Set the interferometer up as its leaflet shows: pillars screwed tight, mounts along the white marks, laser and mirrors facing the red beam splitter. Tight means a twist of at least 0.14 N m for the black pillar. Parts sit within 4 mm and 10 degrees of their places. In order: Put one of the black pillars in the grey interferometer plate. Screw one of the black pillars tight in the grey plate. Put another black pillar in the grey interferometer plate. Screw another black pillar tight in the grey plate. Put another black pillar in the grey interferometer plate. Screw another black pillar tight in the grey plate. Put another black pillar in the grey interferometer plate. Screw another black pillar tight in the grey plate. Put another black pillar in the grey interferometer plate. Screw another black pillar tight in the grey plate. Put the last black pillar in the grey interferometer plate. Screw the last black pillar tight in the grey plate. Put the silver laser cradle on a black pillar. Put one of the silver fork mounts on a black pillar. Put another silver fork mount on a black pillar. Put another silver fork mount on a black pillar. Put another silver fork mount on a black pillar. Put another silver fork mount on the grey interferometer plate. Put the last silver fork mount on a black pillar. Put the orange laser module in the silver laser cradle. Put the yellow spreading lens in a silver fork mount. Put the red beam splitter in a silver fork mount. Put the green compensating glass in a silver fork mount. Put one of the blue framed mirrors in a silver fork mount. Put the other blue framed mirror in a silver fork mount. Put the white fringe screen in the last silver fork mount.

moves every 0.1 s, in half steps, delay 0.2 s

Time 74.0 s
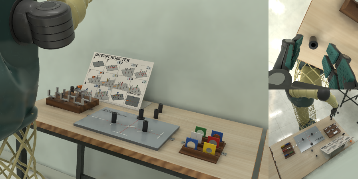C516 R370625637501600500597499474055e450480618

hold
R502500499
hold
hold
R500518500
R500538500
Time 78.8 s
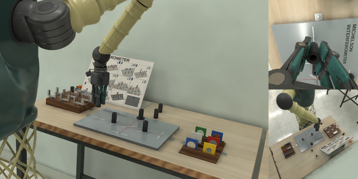C516 R466622615500600500574500567021e523466575

R501536502500486500500
R499548503500486500500
R499550503502488499500
R498540501
R500528500
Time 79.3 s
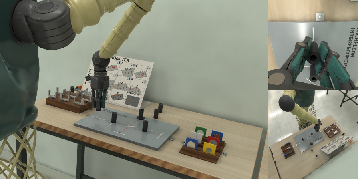C516 R466630616500600500568501574021e522473581

R500520500
R497518499500506500500
R500512500500544500500
R500510500500582500500
R500510500500600500500
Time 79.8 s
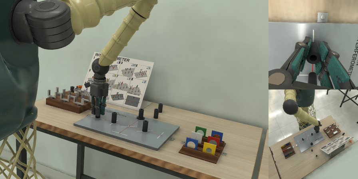C516 R466636616500600500568500574021e521477583

R500510500500604500500
R498510501500604500500e529534486
R498510501500604500500e532536482
R498510501501604502500e528534484
R498510501501604502500e526532484
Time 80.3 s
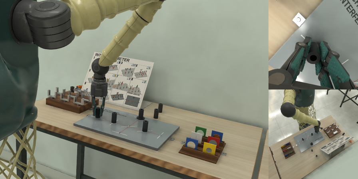C516 R466636616500600500599500483021e529484578

R498510501500604500500e526534484
R498510501500604500500e524536485
R498510501501604502500e526534482
R497510499503604501500e524534483
R497510499502604499500e521534486
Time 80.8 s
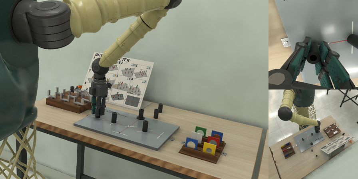C516 R466636616500600500541500409021e536491573

R497510499500604500500
R498510501501604502500
R497510499501604502500
R497510499501604502500
R496510499501604502500e519538483
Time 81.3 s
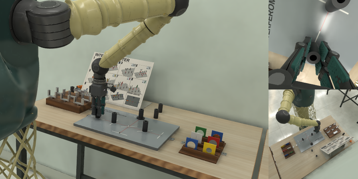C516 R466636616500600500446500416021e541497569

R496510499500604500500e518536485
R496510499501604502500e514536486
R496510499500604500500e516532486
R496510499500604500500e514534486
R496510499500604500500
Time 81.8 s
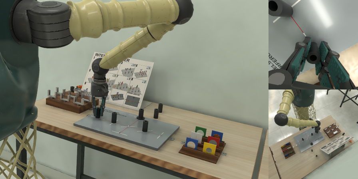C516 R466636616500600500401500488021e545503565

R496510499500604500500
R496510499500604500500
R496510499500604500500e511534488
R496510499500602500500e514532485
R496510499500602500500e511530488
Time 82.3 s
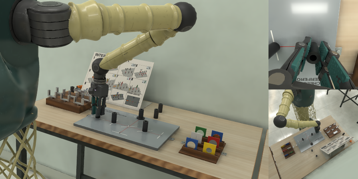C516 R466637616500600500443500583021e549512560

R496510499500604500500e509532488
R496510499500578500500e507524491
R496510499501534502500e501514497
hold
R496510499500502500500
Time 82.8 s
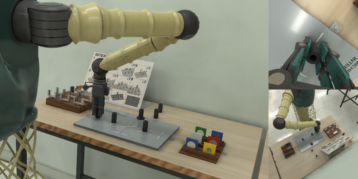C516 R466637616500600500520500598021e551517557

hold
R496510499500500500515
R496506499501500502513
R496502499501498502500
R498494501500472500500
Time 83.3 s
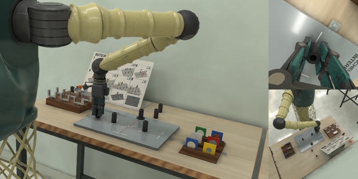C516 R466637616500600500524500597029e551517558

R498494501500430500500
R498498501500404500500
R500498500500398500500e491478512
R500498500500396500500
R499500498500396500500
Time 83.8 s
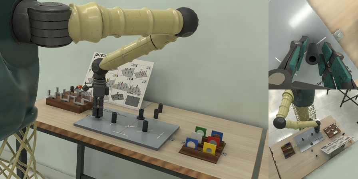C516 R466637616500600500469500595034e549512560

R498500501500396500500e491482512
R500500500500396500500
R500498500500398500500
R500498500500396500500
R498500501500396500500
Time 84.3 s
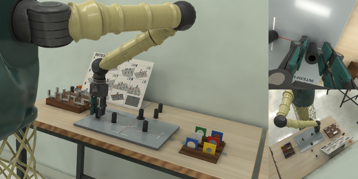C516 R466637616500600500403500526034e546506563

R498500501500398500500
R499500498500398500500e488478513
R500498500500396500500
R502500499500396500500e461446535
R500500500500396500500
